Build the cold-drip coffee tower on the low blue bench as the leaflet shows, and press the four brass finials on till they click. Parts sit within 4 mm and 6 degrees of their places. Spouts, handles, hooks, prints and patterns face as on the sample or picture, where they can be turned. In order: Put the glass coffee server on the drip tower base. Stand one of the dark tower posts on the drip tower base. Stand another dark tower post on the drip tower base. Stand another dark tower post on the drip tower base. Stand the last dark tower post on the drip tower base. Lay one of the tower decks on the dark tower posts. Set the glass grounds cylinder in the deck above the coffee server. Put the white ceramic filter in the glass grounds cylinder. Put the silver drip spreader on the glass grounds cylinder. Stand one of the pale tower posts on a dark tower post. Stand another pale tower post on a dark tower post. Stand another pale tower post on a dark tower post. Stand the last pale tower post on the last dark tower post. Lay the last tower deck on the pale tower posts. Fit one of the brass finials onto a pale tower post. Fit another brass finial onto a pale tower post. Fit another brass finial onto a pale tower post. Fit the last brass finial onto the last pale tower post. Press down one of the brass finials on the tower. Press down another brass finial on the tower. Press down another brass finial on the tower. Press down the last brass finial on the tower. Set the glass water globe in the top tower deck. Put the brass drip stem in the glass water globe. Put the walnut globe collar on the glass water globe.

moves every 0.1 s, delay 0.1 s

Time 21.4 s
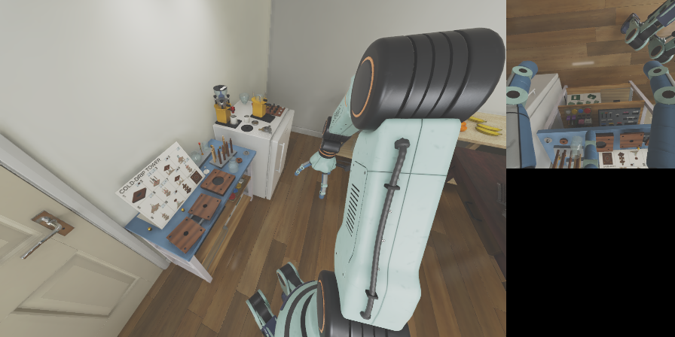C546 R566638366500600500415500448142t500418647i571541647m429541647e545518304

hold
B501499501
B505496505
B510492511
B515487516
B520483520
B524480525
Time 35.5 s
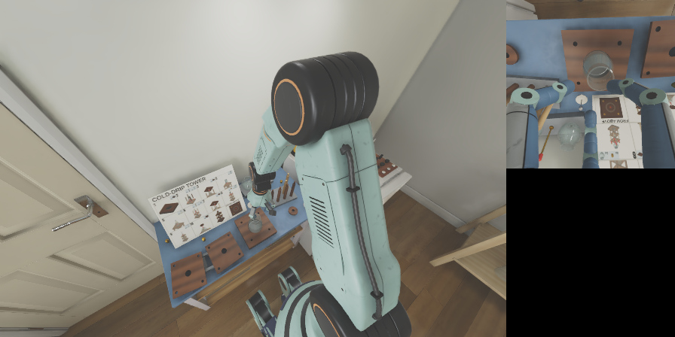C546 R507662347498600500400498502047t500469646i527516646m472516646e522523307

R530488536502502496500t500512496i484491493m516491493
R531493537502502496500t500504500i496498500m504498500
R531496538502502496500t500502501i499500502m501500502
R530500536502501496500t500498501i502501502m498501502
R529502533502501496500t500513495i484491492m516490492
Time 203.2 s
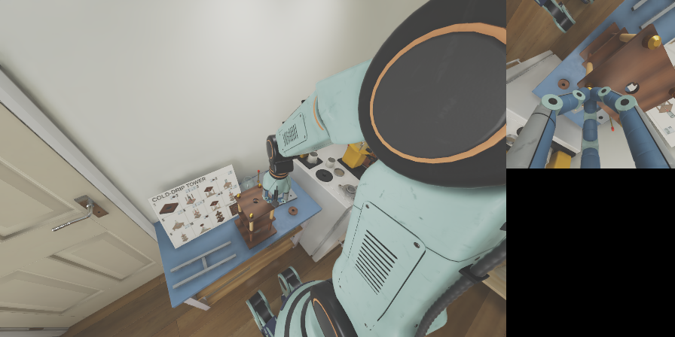C546 R519632338499600501424499565000t500492647i506503647m494503648e534508278

R499487502
R495482509i490495494m510495494
R487483521499500500500t500508496i489495493m511494493
R479490533t500509495i488494492m513494492
R475497540t500510495i487493492m514493492
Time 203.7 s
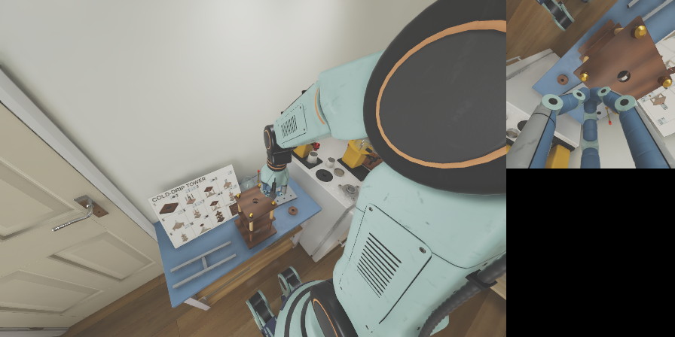C546 R516626343499600500424499565000t500492647i506502647m494502648e534508278

R477504536t500511494i486493491m514493491
R486512523500500500500t500511494i484492491m515492490
R493515511t500506497i491496495m509496495
R497514505t500504498i494497497m506497497
R500511501
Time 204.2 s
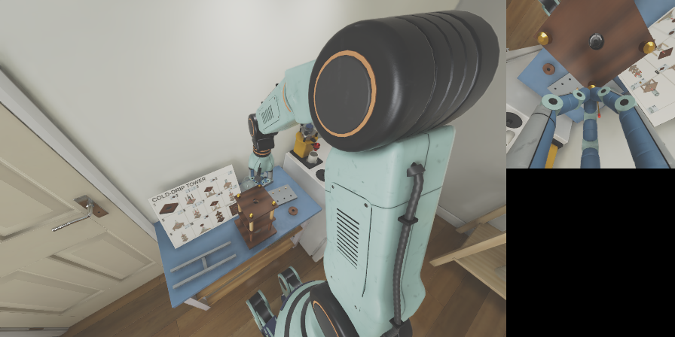C546 R506629358500600499424501565000t500492647i506502647m494502647e529514292

R500510500t500504498
R500510500500500500500i494497496m506497496
R500514499i494498497
R501517499
R501520499t500507496i491497496m510497496
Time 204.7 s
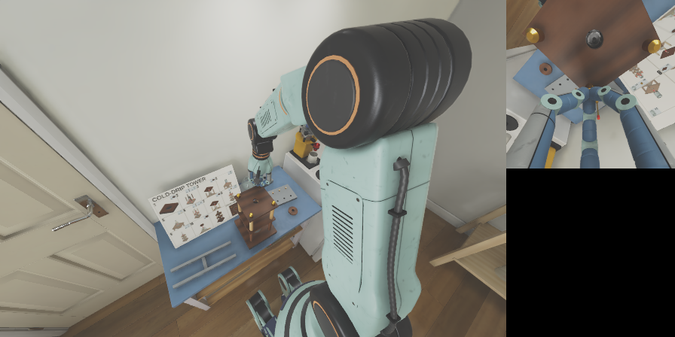C546 R506633359499600500424499565000t500491647i507501646m493501646e528515295

R501522498
R501522498t500508496
Ri490498497
Rm511497497
hold
R501517498
R501507498
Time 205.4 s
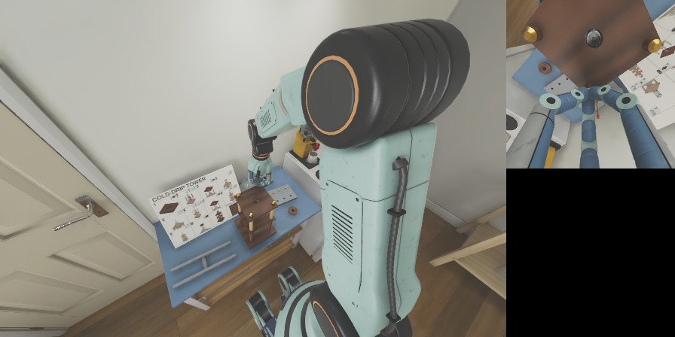C546 R506633359499600501424499565000t500490647i507500645m494500646e527515295

R501496498
R501486499
R501482499t500508497i490496495m510496494
R501489499t500509496i489495494m511495493
R500497500t500510495i487495493m512494492
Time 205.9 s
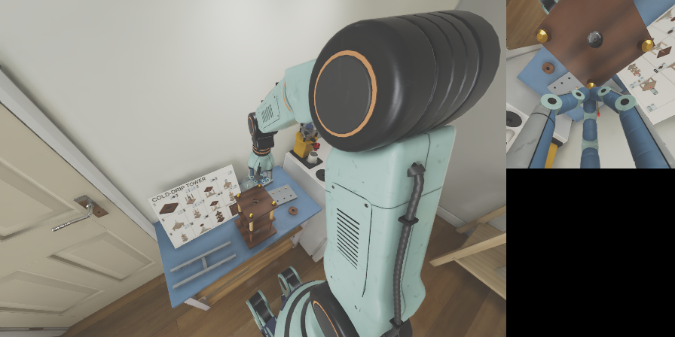C546 R506627358499600499424500565000t500491647i506502647m495502647e529514292

Rt500510495i486494492m513494492
Rt500511494i485493491m514493491
R496499497t500510495i487494493m513494493
R488498493t500504498i494498497m506497497
R478497487
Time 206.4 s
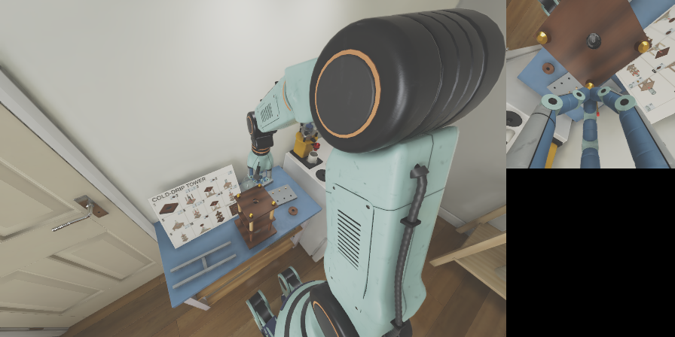C546 R505627357500600499424500565000t500492647i506502647m494502647e529514291

R469497482
R465497480m506497496
R466500481i494497496
R473506484
R483511490i495497497m506497497
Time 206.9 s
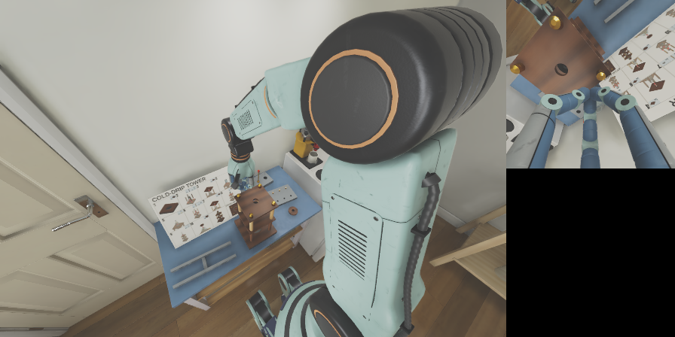C546 R488626348500600499424501565000t500491647i506502647m494502647e526513288

R492513495m505497497
R497513498
R500511500
R500510500
R500510500
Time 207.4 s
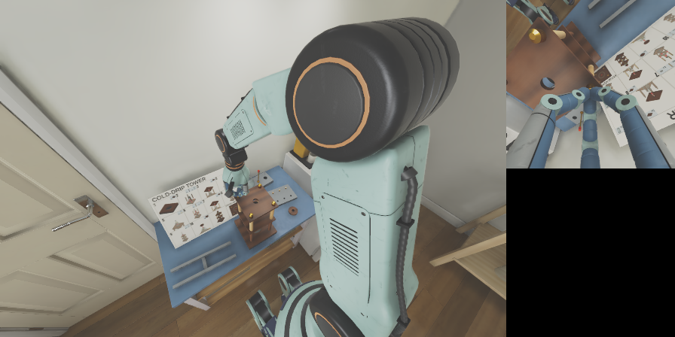C546 R485632346500600499424500565000t500491647i507502647m494502647e523514290

R501513499500500500500t500507496i491496495m509496495
R501517499
R501520499m510496496
R501521499
Ri490498497
Rt500508497m511497497
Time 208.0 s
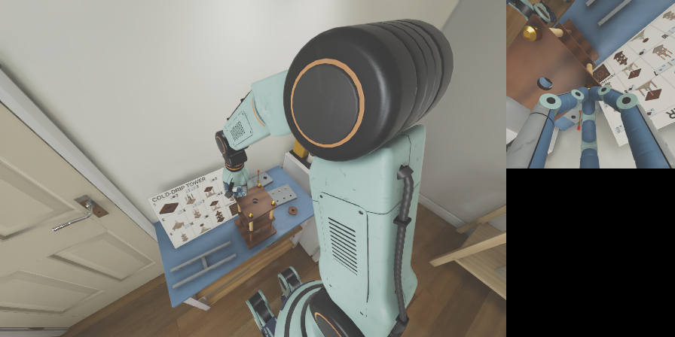C546 R484633347499600501424499565000t500490647i507500645m493500646e522515291

hold
R502522498
hold
R501517498
R501507498
R501496499i489498496
R501486499
R501482499t500508496i490496495m510496494
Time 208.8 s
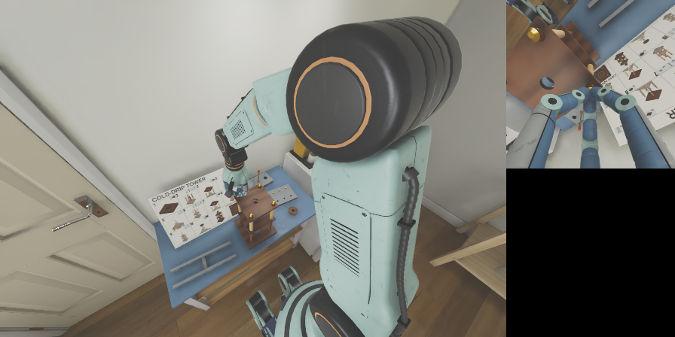C546 R485631346500600499424500565000t500491647i506502647m494502648e523514290

R501489500t500509496i489495494m511495493
R500497501t500510495i487494493m512494492
Ri486494492m513493492
Rt500511494i485493491m514493491
R501501505500498500500t500508495i488495492m512494492
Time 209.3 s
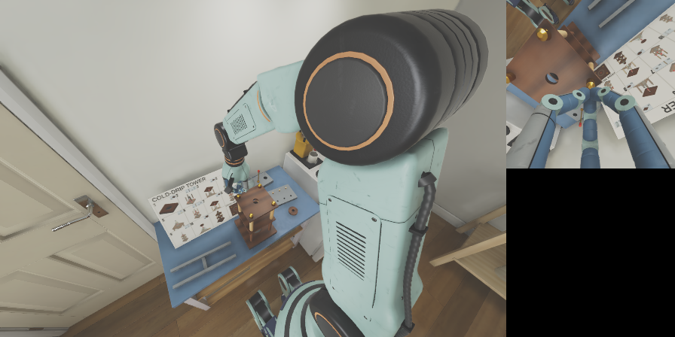C546 R485627346500600499424500565000t500492647i506502647m494502647e525513288

R502504517500495500500t500495499i502503498m498502498
R504507530500491500500t500482499i520513500m480512500
R505510540500488500500t500472500i526516500m473516500
R506512546500486500500
R507512549501485500500m487508500
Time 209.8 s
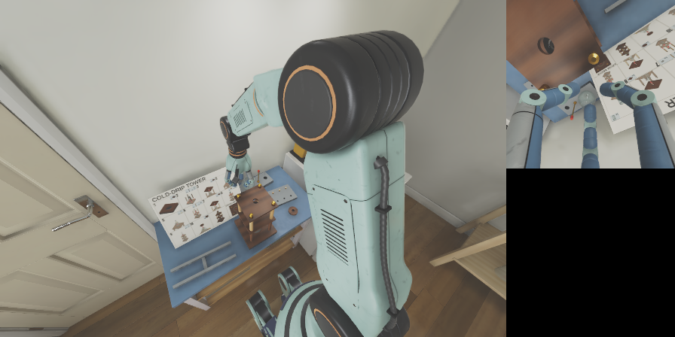C546 R487631360500600499415500552041t500470647i524514647m476513647e522517296

R507513549501485500500i505503500
R506516548501485500500
R506521545501485500500
R506527543501485500500
R505533538501484500500
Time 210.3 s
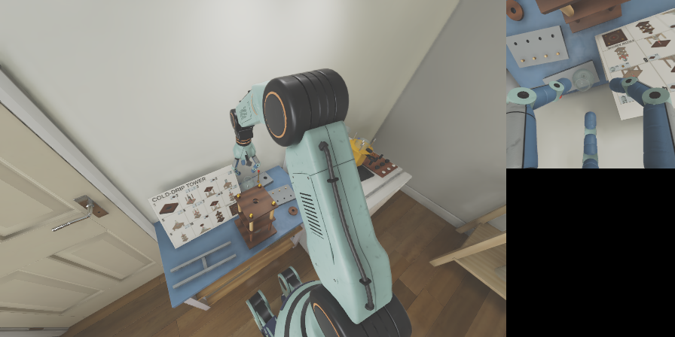C546 R491640386500600499403500526058t500463647i532518647m467518647e518531315

R504539530501485500500
R503543522501485500500
R502546516501485500500
R501544510501487500500
R500535504501490500500
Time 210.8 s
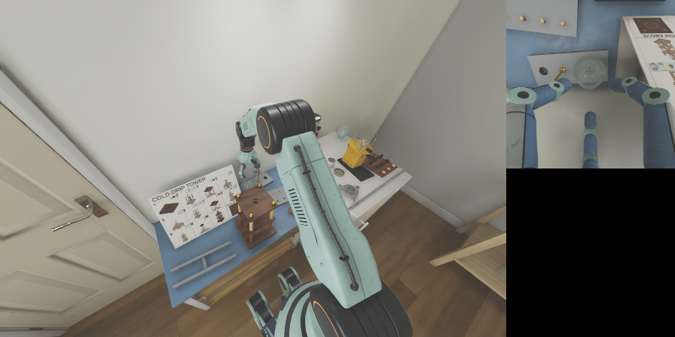C546 R493662399500600499400500498058t500463647i532518647m467518647e516549330

R500522501501493500500
R500509500
R500502500
hold
hold
R501508500
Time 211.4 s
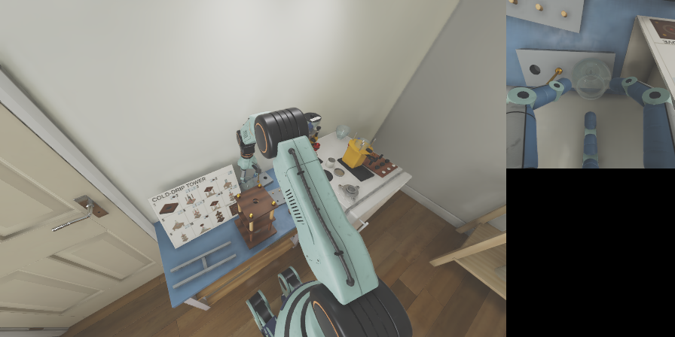C546 R493670400500600500401500489058t500463647i532518647m467518647e515556334

R501516499
R501518500
R500514500
R500508500
hold
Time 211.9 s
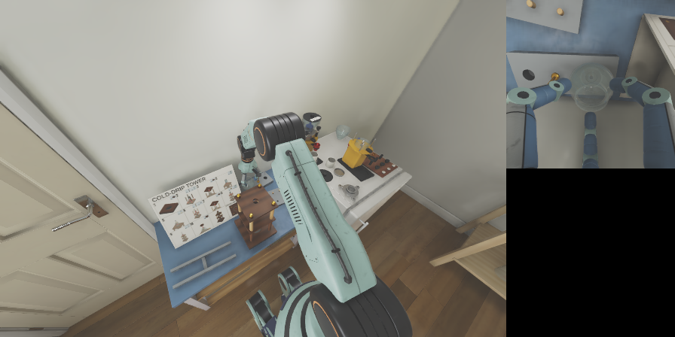C546 R493677400500600500401500489058t500463647i532518647m467518647e514560336

hold
Rt500505500i496498500m505498500
hold
Rt500505500i496498500m505497500
Rt500505500i496498500m505497500
Rt500505500i496498500m504497500
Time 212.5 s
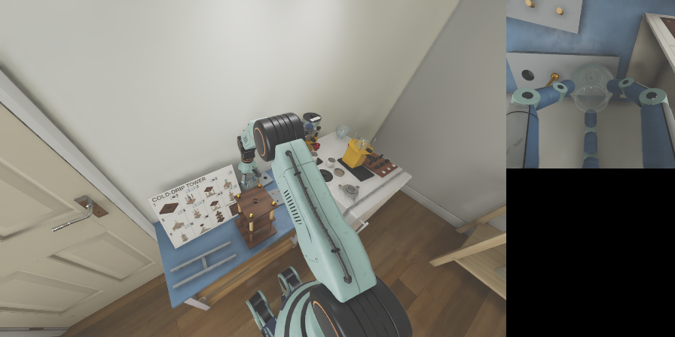C546 R493678400500600500401500489048t500468647i528516647m472516647e514560336

Rt500501500i499499500m502499500
Rt500505498i493496498m508496497
Rt500511496i486492494m515492493
Rt500516494i480489491m520488490
R500500500i479489490m520488490
Rt500515494
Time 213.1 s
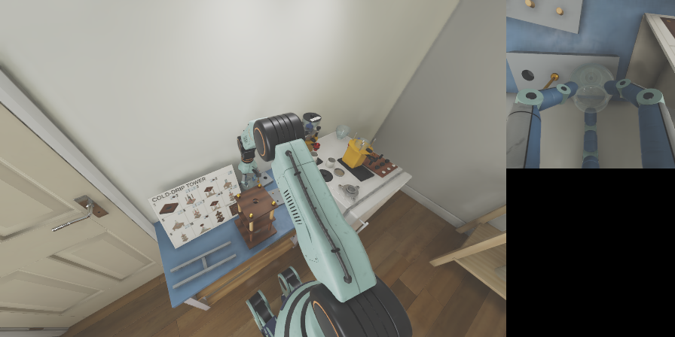C546 R493678400500600500401500489040t500473646i525514646m476514646e514560336

Rt500514494i481489491m520490491
Ri482490492m519490491
R500498500m519490492
R500489500
R500479500i481489491m520489491
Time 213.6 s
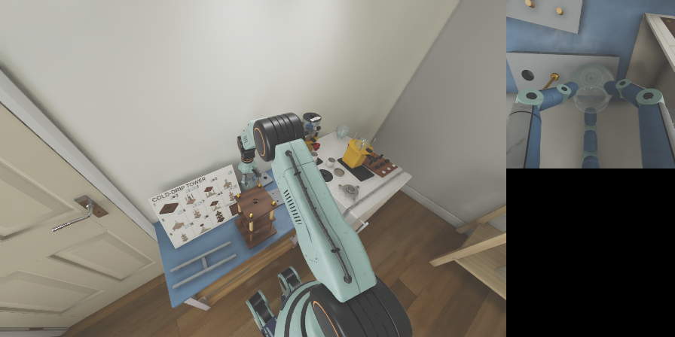C546 R493678400500600500401500489039t500473646i525514646m476513646e514560336

R500469500
R500461500500501500500
R499453499500502500500
R498449497
R497447494499501500500
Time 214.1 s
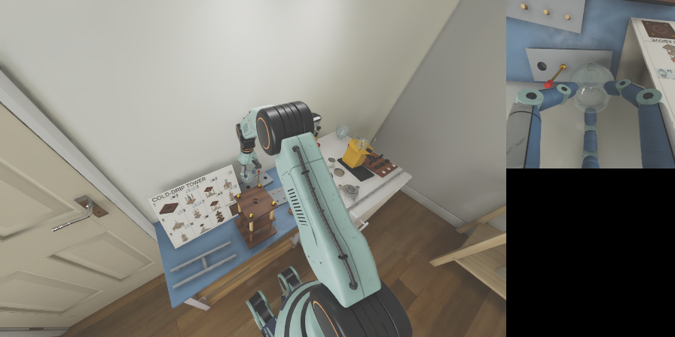C546 R493659400500600500400500491039t500473646i525514646m476513646e516549330

R497448490499502500500
R495450484500502500500
R492453477
R489461468499501500500
R488469460499502500500
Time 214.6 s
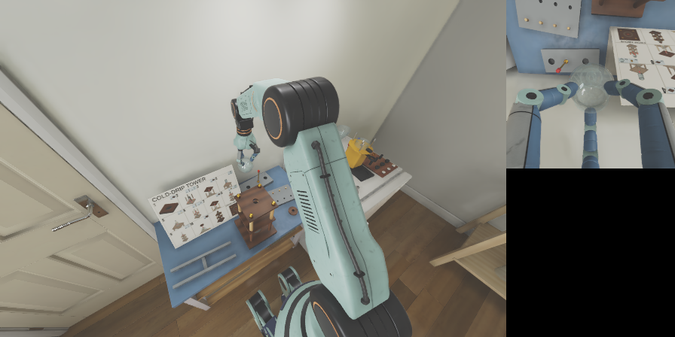C546 R490632393500600500400500493039t500473646i525514646m476513646e518533318

R491476455
R495479452499501500500
R502480451499502500500
R511481453
R520481454499501499500
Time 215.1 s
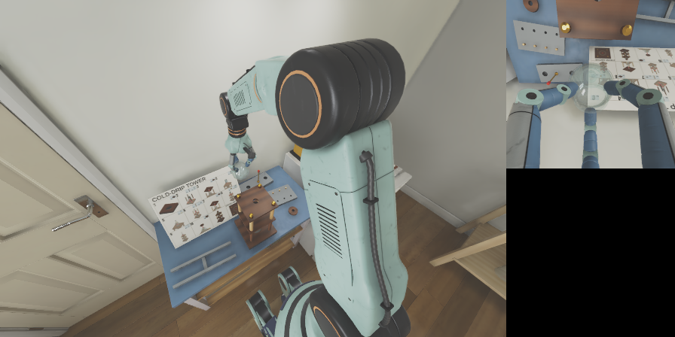C546 R487618368500600500400500497039t500473646i525514646m476513646e523518298

R525483457499502499500
R527486460i481490491m520490491
R526492465499501500500
R519502476
R510510487
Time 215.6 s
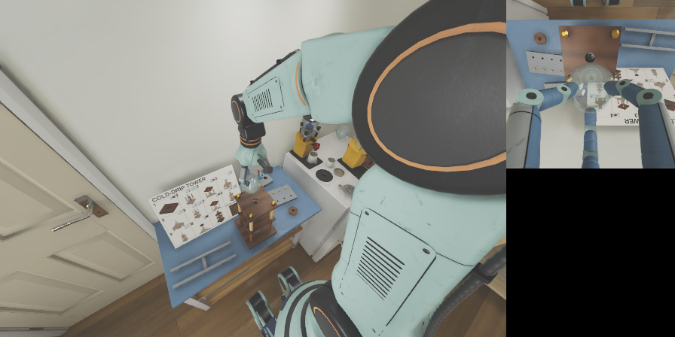C546 R499610345500600500400500499039t500473646i525514646m476514646e534508275

R503509496
hold
hold
hold
R501507499
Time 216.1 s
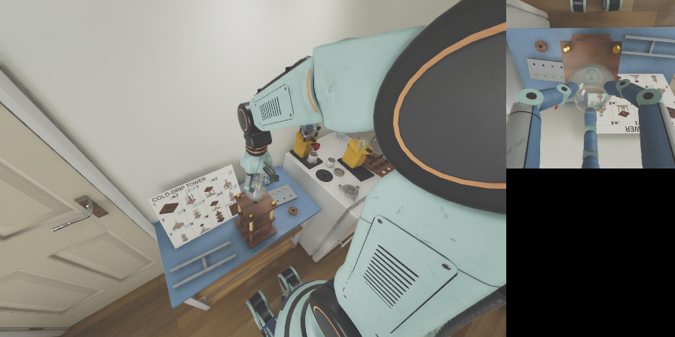C546 R502613342500600499400500499039t500473646i525514646m476514646e535508274

R501513499
R501513500
R500510500
R500509500
R500509499
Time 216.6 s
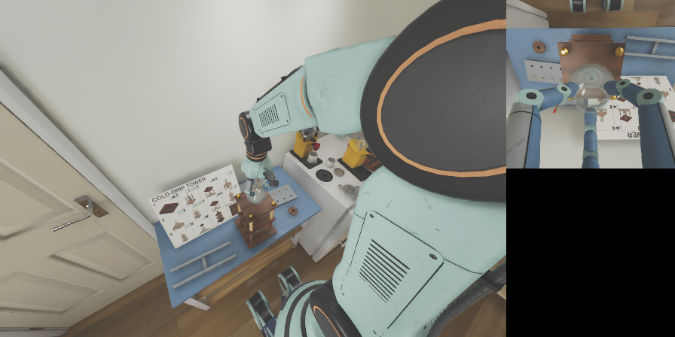C546 R502618341500600499400500499039t500473646i525514646m476514646e534508276

R500510500
R500509500
R500506500
hold
hold
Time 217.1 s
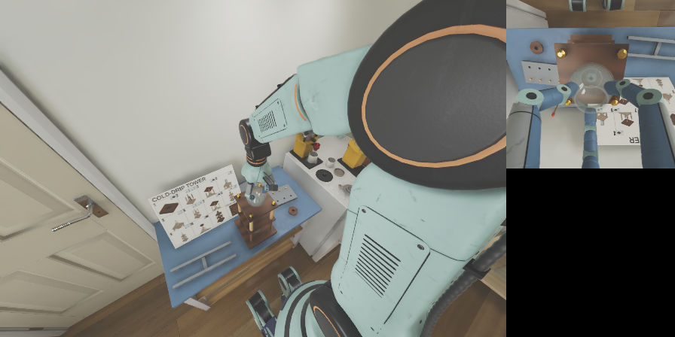C546 R502623341500600499400500499039t500473646i525514646m476514646e532509278

Rt500511496i485492494m516492494
Rt500504499i495497499m506497499
Rt500499500i501500500m499500500
Rt500497500i502501500m497501500
Rt500495500i504502500m496502500
Rt500490500i508505500m491505500
Ri507504500m493505500
Ri504503500m495503500
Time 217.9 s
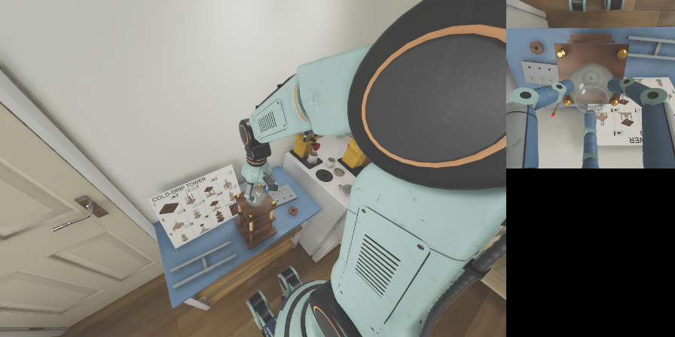C546 R502623341500600499400500499055t500465646i532518646m469517647e532509278

hold
hold
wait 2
R500487500500501500500t500511500i490494500m510494500
R499475502
R497475509t500511500i490494500m511494500
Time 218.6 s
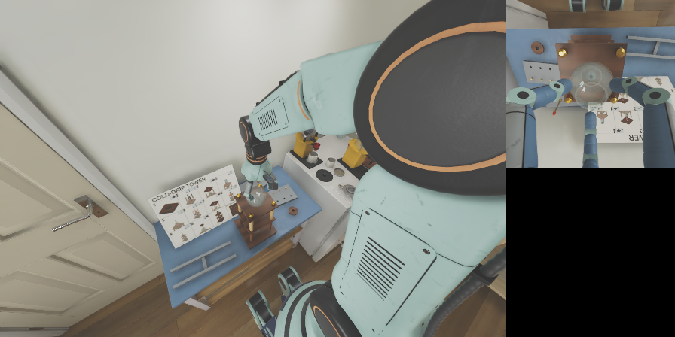C546 R502619341500600499400500500051t500467646i529517646m471517647e533509277

R494484518t500511501i490494500m510494500
R489500531500501500500t500506498i491495497m509495496
R486514539t500503500i497498500m504498500
R486524542500501500500t500506498i493496497m508496497
R487529543t500517493i480489489m520489489
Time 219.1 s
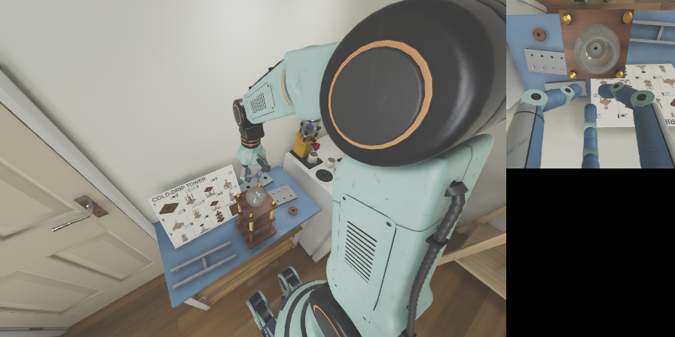C546 R497617356500600499400500501025t500478646i518510645m483510645e530511285

R490531543501501500500t500502500i496498499m504498499
R494531542t500509496i488493494m512493494
R499532542501501501500t500491504i510506506m489506506
R504533543501502501500
R509532541t500492504
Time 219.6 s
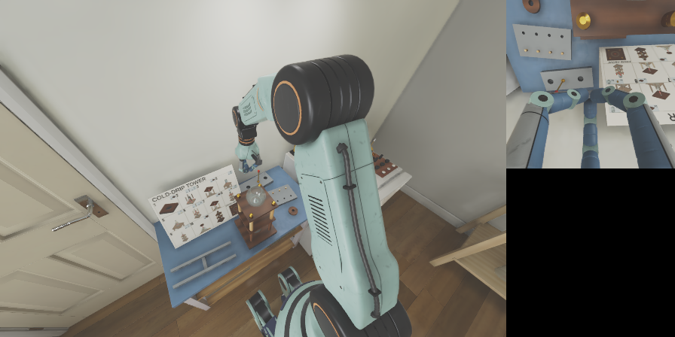C546 R494634379500600498400500503009t500486644i510505643m490505643e521525308

R514531540501501500500t500497502m495503502
R517531539501501500500
R519532538501501500500
R519532537501501500500
R518533534501501500500
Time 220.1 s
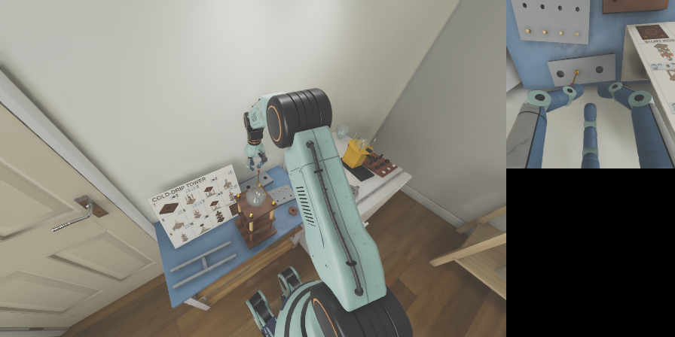C546 R502652401500600499400500505023t500480647i517510646m483509646e521542327

R513530525501501500500
R508524515
R504513506
R501504502
hold
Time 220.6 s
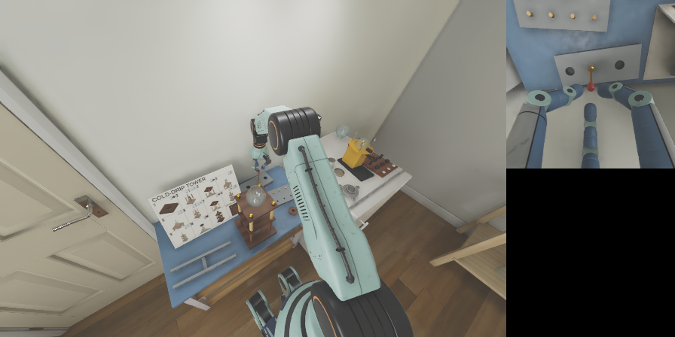C546 R508664410500600499400500506023t500480647i517510646m483509646e523557337

hold
R500508499501501501500
R500515498
R500517499
R500515500
R500509500
